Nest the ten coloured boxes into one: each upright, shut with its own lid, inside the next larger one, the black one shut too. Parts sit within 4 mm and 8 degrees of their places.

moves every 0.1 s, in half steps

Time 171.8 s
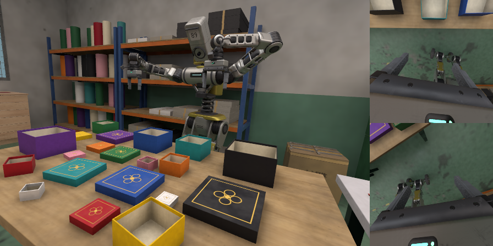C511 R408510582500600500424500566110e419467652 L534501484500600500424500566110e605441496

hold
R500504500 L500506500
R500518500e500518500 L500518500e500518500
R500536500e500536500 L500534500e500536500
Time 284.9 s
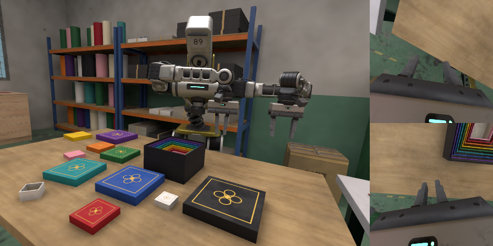C511 R538546423500600500401501515020e469489453 L598546425500600500401500515061e641500477

B500500580
B500500581
B500500580
B500500578
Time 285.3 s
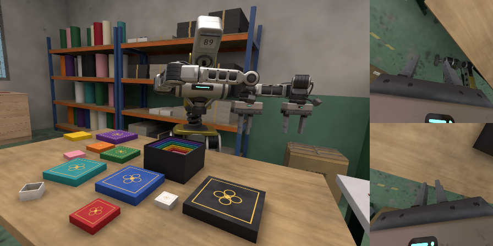C511 R562546431500600500400500491020e488489443 L620546447500600500400500491061e650500508

B500500575
B500500570
B500500564
L498500500 B500500557
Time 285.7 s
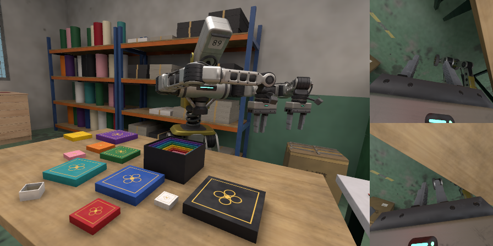C511 R580546440501600500404500473020e507489438 L633546466500600500404500473061e651500536

B500500549
B500500539
B500500529
R499500497 L499500497 B500500519
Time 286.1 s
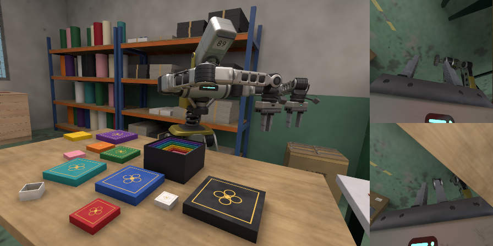C511 R591546449501600500408500461020e518489437 L640546482500600500408500461061e649500552

B500500509
L499500497
R498500499
hold
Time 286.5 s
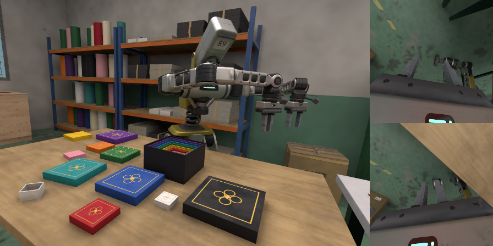C511 R591546449501600500408501460020e519489437 L640546482500600500408500460061e649500553

hold
R487500494500502500480
R471500485498506499500
R449500471496514498500
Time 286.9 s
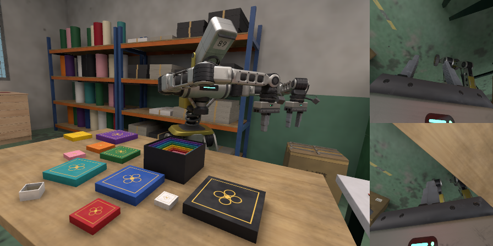C511 R587546447501600499407501463000e516489435 L640546482500600500408500460061e649500553

R427502462494520498500
R411502453492522499500
R402500449492524499500
R400500448492526499500
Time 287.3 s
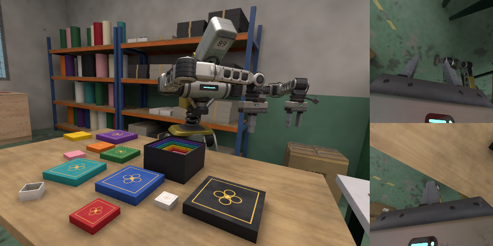C511 R570546438502600494403501477000e499487426 L640546482500600500408500460061e649500553

R398502449492526499500
R398502449493524501500
R399502447493524501500
R400502448491526500500
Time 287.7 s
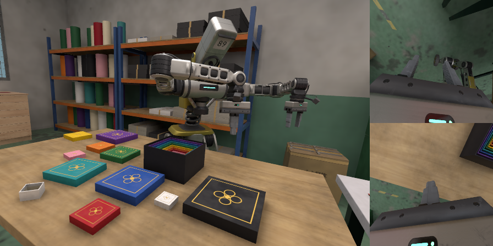C511 R548546427501599487400501495000e477486422 L640546482500600500408500460061e649500554

R398502449491526500500e402494505
R398500449492524503500e406494511
R399500447492524503500e410500517
R399502447492526503500e410506522
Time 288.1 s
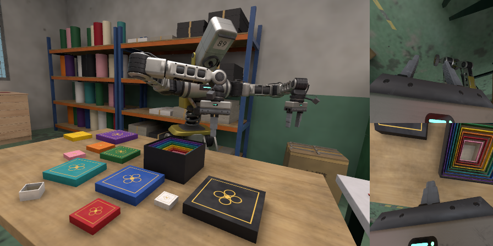C511 R524547415497598481401501516000e456485424 L640546482500600500408500460061e649500554

R398502449492526503500e412508527
R398502449492526503500
R398502449492524503500
R398502449492524503500
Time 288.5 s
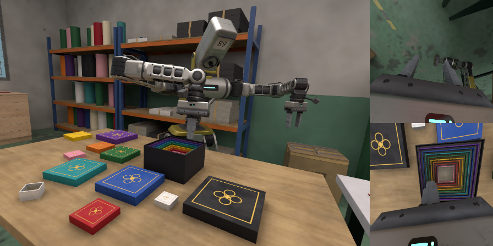C511 R502547404492597476406501535000e438488431 L640546482500600500408500460061e649500554

R398500449491526505500
R398500449491526505500
R398500449491526505500
R395502450493526506500
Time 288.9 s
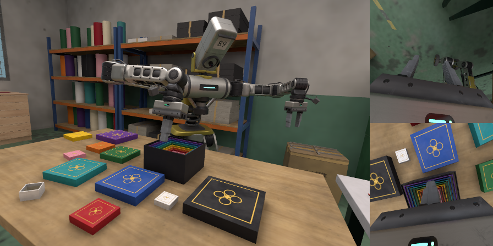C511 R479547393484595473415500552000e425492439 L640546482500600500408500460061e649500553

R395502450493524506500e463506534
R397502451493524506500
R398500449493526506500
R397502451493526506500
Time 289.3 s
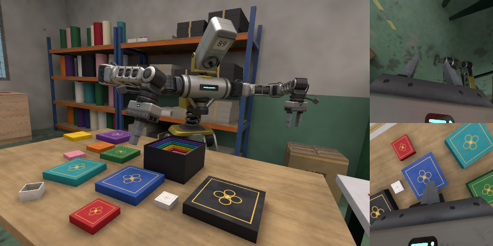C511 R457548382475593472426500567000e418494446 L640546482500600500408500460061e649500553

R397500451493524506500
R397500451492524508500
R397500451494526508500
R397500451495526507500
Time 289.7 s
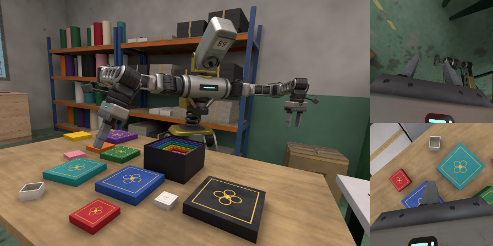C511 R434548372466590474440500580000e416496448 L640546482500600500408500460061e649500553

R397500451495524507500
R399506452494524508500
R401512452494524508500e522496475
R406526455494524508500e531496470
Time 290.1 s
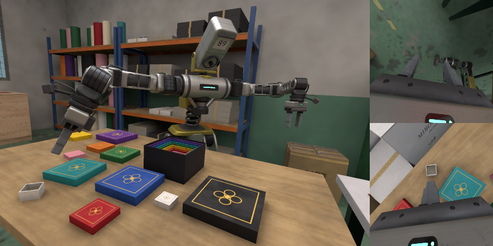C511 R415549363458588478453500588000e419496444 L640546482500600500408500460061e649500553

R415542459497520507500
R443550471498514506500
R470550483497508503500
R491540492
